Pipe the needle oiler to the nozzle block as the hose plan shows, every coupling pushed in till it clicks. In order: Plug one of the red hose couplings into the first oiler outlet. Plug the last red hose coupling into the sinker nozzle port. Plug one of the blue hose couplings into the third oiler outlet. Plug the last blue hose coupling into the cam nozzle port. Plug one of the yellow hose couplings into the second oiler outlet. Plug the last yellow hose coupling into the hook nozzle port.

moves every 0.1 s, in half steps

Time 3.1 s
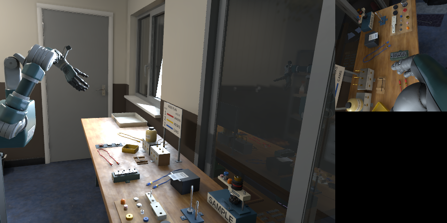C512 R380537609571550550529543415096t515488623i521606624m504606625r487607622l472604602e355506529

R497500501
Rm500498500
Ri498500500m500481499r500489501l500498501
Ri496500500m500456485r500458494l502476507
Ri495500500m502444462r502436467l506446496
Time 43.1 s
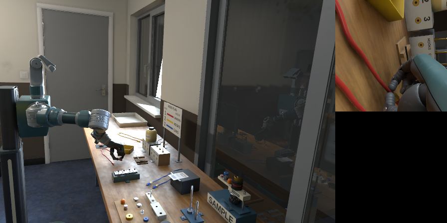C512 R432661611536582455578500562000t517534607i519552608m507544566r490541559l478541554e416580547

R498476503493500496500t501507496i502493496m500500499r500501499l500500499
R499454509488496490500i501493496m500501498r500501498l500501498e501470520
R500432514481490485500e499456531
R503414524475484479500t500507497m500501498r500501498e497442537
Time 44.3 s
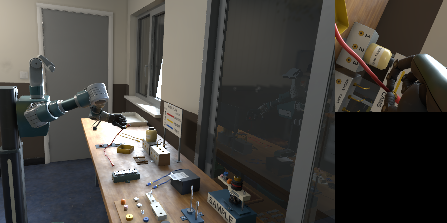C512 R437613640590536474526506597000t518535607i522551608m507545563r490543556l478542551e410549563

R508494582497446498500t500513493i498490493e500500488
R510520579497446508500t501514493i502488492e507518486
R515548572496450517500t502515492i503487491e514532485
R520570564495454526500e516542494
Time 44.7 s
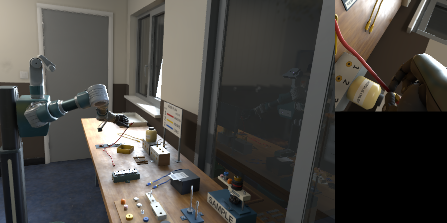C512 R440619658590542507488510599000t518535607i519551608m507545563r490543556l478542551e411551561

R529588555494460532500t502515491e516544505
R532592543492468533500e511538519
R530584531491476532500
R525566521491484528500
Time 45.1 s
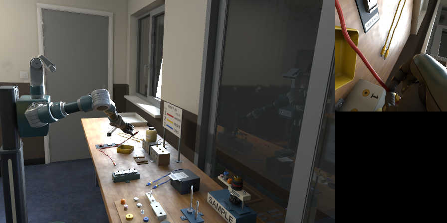C512 R446638667575562521465511593000t518535607i519551608m507545563r490543556l478542551e413557566

R516544513493490517500
R508524505496494509500
R503510502t501512494i502489493
Rt500508497i501493496r499501499
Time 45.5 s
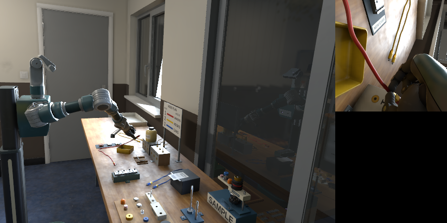C512 R448643669570567523460511591000t518535607i519551608m507545563r490543556l478542551e412558571

hold
hold
Rt500508496
hold
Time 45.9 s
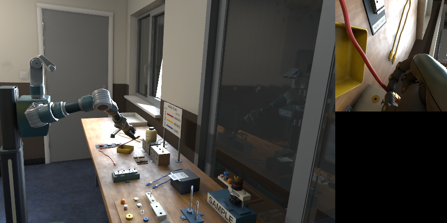C512 R448643669570567523461511591000t518535607i521551609m507545563r489544556l478542551e412558571

Re502506497
Re507518490
Re509526482
Re510532481
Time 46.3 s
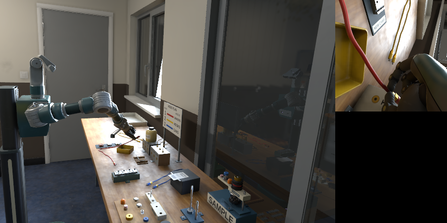C512 R448643669570567523461511591000t518535607i521551609m507545563r489544556l478542551e413561569

R497500501e510536481
Re510540478
Re510546478
R497500501500500500500e508548477
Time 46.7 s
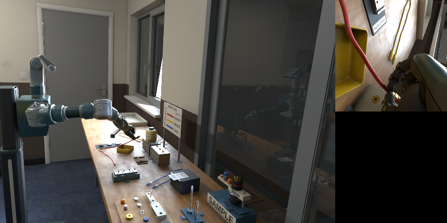C512 R448643669570567523461511591000t518535607i521551609m507545563r489544556l478542551e416570563

Re507554476
Re505560474
Re503562481
Re499566480
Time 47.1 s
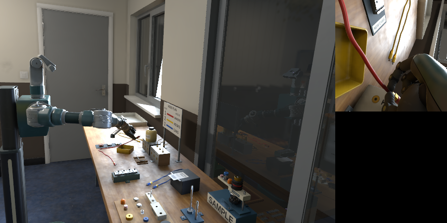C512 R448643669570568522461511591000t518535607i521551609m507545563r489544556l478542551e417582559

Re497568483
Re493568488
Re490572493
R497502501499500502500e489562498
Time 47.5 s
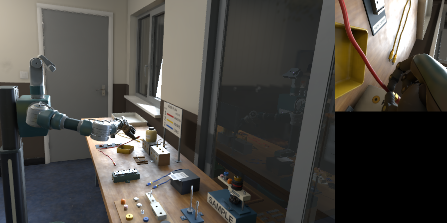C512 R448643669570568523461510591000t518535607i521551609m507545563r489544556l478542551e415597556

R499506502497502505500e494532506
R501512503495504511500e498508513
R502522504491506521500
R501530506489508528500
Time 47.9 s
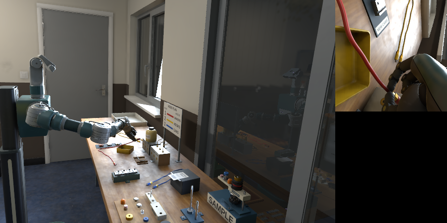C512 R449647669562577516462511592000t518535607i521551609m507545563r489544556l478542551e414600558

R504534508486508532500
R506534506487508530500
R507532504490506522500
R507526504493504514500
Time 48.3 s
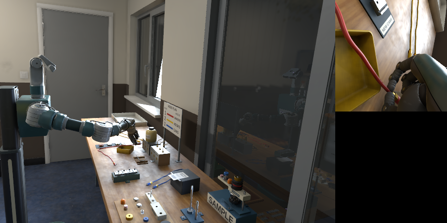C512 R450654669547588508465511593000t518535607i521551609m507545563r489544556l478542551e414601566

R502514504
R499504502
hold
hold
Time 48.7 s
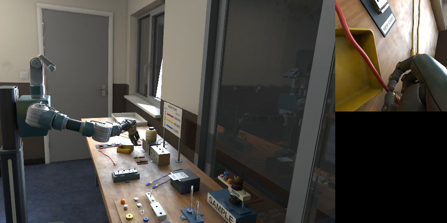C512 R450656670545589506465511593000t518535607i521551609m507545563r489544556l478542551e414602568

R502498501t500509495i500492494
R503496502t500510494i500490493
R508496506t501512494i501489493
R510498507t500508496i501492495
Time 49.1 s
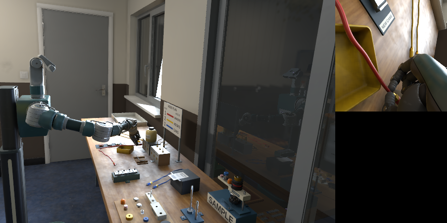C512 R452656670545589506465512593000t518535607i519551608m507545563r489544556l478542551e414602569

R512498508502500497500
R512500508503502495500
R514500507503502492500t500509496
R521500509t500510495i500491494
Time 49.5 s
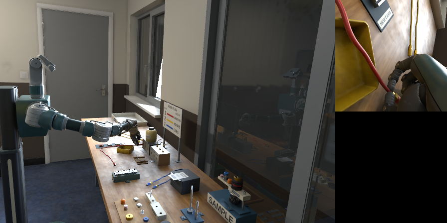C512 R453656672547588507466511593000t518535607i521551608m507545563r489544556l478542551e413603570

R527498510t500512494i500489493
R531496508t501513493i501488492
R533494508t501515493i502487492
R532496507t502516492i503486491
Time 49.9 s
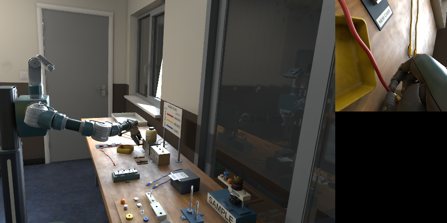C512 R454657673547588507465511593000t518535605i520550607m507545563r489544556l478542551e412603573

R527500506502502497500t501516493
R529502503
R531500501
R529496500
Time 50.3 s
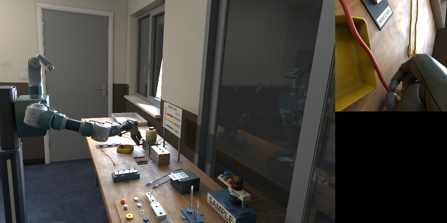C512 R454657673547588507465511593000t518535605i520550606m507545563r489544556l478542551e412603573

R524496499
R516496498
R508496496
R500496493e505490489
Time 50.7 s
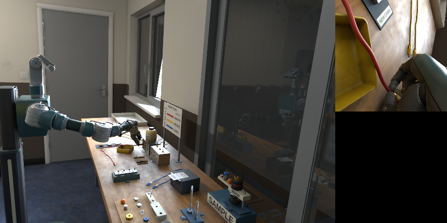C512 R454657672548587507466511593000t518535606i519551607m507545563r489544556l478542551e413603571

R499496494
hold
hold
Rt502513492i503488491m500499501r500499501
Rt501507496i501497496m500498503r501498503l501500502
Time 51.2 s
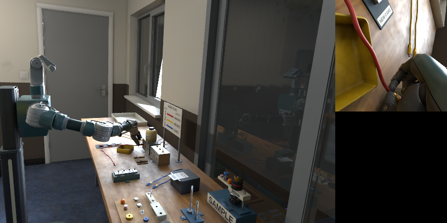C512 R454657672548587507466511594000t518536607i519551608m507545563r489543556l478542551e414602570

Rt500499499i499507499m500500506r500499505l501497505
Rt500496500i499511500m500499507r500498506l501498507
Rt500495501i498511501r500499504
Ri499507501m500500502l501500504
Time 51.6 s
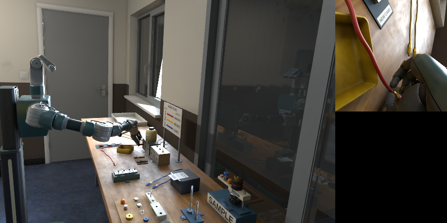C512 R455656671548587507466511594002t517534606i518559607m507544569r490541561l478539557e413602570

Ri500502500m500500502r500500502l500500502
Ri500499500m500500504r500500502
R493490500r500500502l500500501
R489474498r500500502
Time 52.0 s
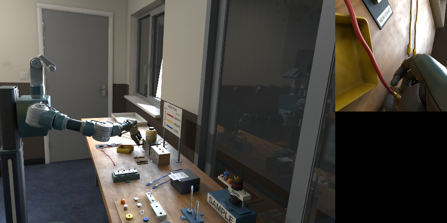C512 R454656671548587507466511594007t517531607i518563608m507543573r490541564l478539559e414602570

R483458486506504499500
R472450467516512501500
R466462446528524502500
R465488429541534503500
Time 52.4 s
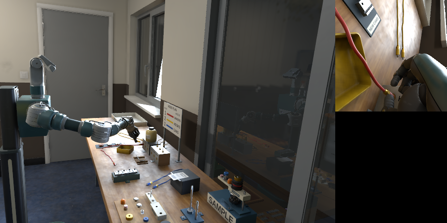C512 R450647667549587511472503596007t517531607i518562608m507543574r490541565l478539560e415600556

R462506420547540505500
R458512415548542508500
R456510411542546509500
R456510407534552510500
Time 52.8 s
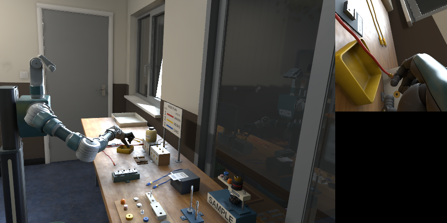C512 R441648647551582526507466594007t517531607i518562608m507543574r490541565l478539560e404617530

R458508408523558513500
R460506409506562516500
R463506414492562516500
R466508420479560517500
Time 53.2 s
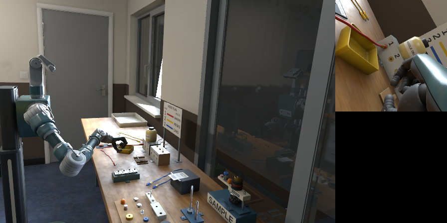C512 R433649626550586511549462578007t517531607i518562608m507543574r490541565l478539560e391628519

R468510429470558516500
R471512438462554514500
R475512447458548513500
R478512454458542513500
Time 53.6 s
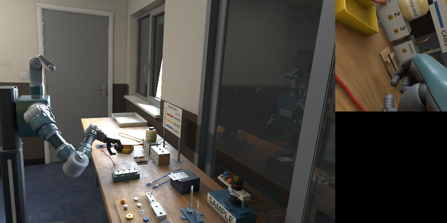C512 R427652611538589473579485559007t517531607i518562608m507543574r490541565l478539560e393633529

R481510463465534510500
R485508476476524508500e528480530
R491506485485514505500e534460513
R496502492492508502500e521472504
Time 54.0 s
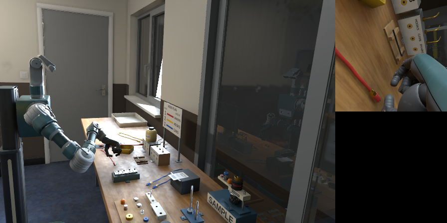C512 R424653604526583451589498545007t517531607i518562608m507543574r490541565l478539560e398630536

hold
hold
R499500502
R499508502
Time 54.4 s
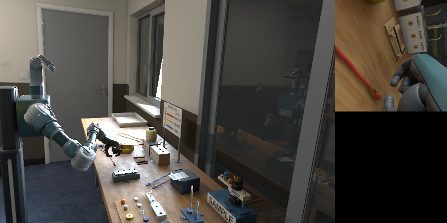C512 R424653604525583450590499543007t517531607i518562608m507543574r490541565l478539560e399629536

R497520505
R496534507
R497542508
R498540506
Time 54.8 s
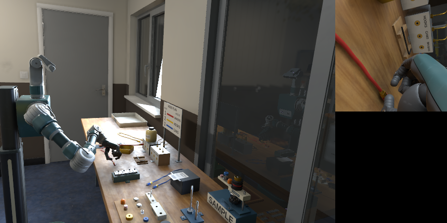C512 R424660605524583450590500543007t517531607i518562608m507543574r490541565l478539560e397631536

R498532503
R496520502
R496508502
Rt500501500
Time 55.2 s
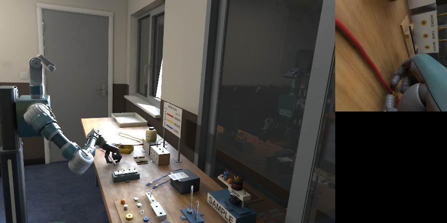C512 R424664605525583450590499543007t517531607i518562608m507543574r490541565l478539560e396633536

Rt501501500
R497504501t501505500i501495500
hold
hold
R496504499499498502500i500496501
